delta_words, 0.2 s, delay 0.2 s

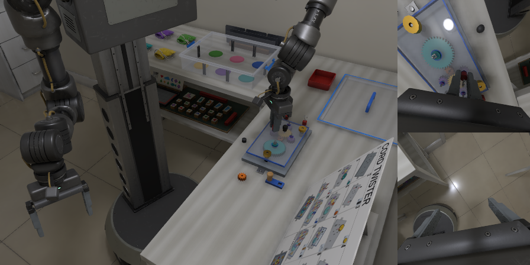R -362 694 503, 4 97 -26, -80 -13 -58, 110. L 229 734 897, 0 100 0, -26 0 96, 15. Base. Camera 789, -3 64 77, 100 4 0

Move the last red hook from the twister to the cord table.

R right 0 tipaway 0 L up 22 close 15 B500500500
